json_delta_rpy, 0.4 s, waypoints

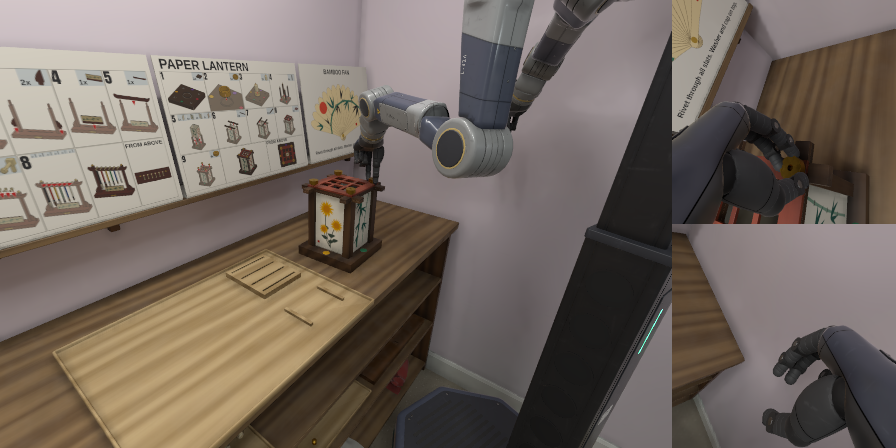R 304 -197 328, 0 0 -100, 83 -56 0, 34, tips 15 23 125, 24 71 126, 6 71 125, -10 40 67, -21 39 60. L 457 115 230, 0 0 -100, -85 53 0, 13, tips 23 -31 124, 25 -62 126, 6 -58 124, -10 -41 57, -22 -41 52. Base. Camera -255 693 498, 76 -49 -41, -53 -85 3

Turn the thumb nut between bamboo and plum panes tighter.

{"right": {"position": {"x": -0.8, "y": -0.8, "z": 0.0}, "rotation": {"roll": 0.0, "pitch": -0.1, "yaw": 0.0}, "thumb": {"thumb_x": 0.1, "thumb_y": 0.3, "thumb_z": 0.0}, "index": {"index_x": 0.0, "index_y": -0.4, "index_z": 0.0}, "middle": {"middle_x": 0.0, "middle_y": -0.4, "middle_z": 0.0}, "ring": {"ring_x": -0.1, "ring_y": 0.8, "ring_z": -0.5}, "little": {"little_x": -0.1, "little_y": -0.1, "little_z": -0.2}}, "left": {"position": {"x": -1.0, "y": -1.4, "z": 0.6}, "rotation": {"roll": -0.1, "pitch": 0.0, "yaw": -0.1}, "grip": 0.15, "thumb": {"thumb_x": -0.1, "thumb_y": 1.9, "thumb_z": 0.2}, "index": {"index_x": 0.2, "index_y": -1.5, "index_z": 0.3}, "middle": {"middle_x": -0.1, "middle_y": -1.8, "middle_z": 0.3}, "ring": {"ring_x": 0.0, "ring_y": -0.7, "ring_z": -0.7}, "little": {"little_x": 0.1, "little_y": -0.6, "little_z": -0.3}}}
